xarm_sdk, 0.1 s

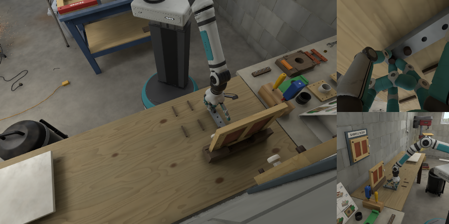R 434 495 41, 0 0 -100, 71 -70 0, 12, tips 0 -17 148, 111 -36 130, 7 10 147, -7 10 147, 20 7 93. Base. Camera 994 539 906, -43 -26 -86, -41 91 -7
arm.set_servo_cartesian([434.2, 495.3, 41.1, 179.8, -0.1, 45.5])
arm.set_gripper_position(65)
arm.move_thumb(0.0, -17.4, 147.9)
arm.move_index(110.9, -35.8, 129.8)
arm.move_middle(7.4, 9.9, 146.9)
arm.move_ring(-7.3, 10.1, 146.9)
arm.move_little(20.1, 6.7, 93.1)
base.move(0.0, 0.0, 0.0)

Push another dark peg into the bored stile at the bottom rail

arm.set_servo_cartesian([433.4, 494.9, 39.7, 179.9, -0.1, 45.5])
arm.set_gripper_position(49)
arm.move_thumb(0.0, -14.2, 147.9)
arm.move_index(111.6, -36.0, 129.1)
arm.move_middle(7.4, 10.0, 146.7)
arm.move_ring(-7.0, 9.9, 146.7)
arm.move_little(19.9, 6.7, 93.1)
base.move(-0.1, 0.0, 0.0)
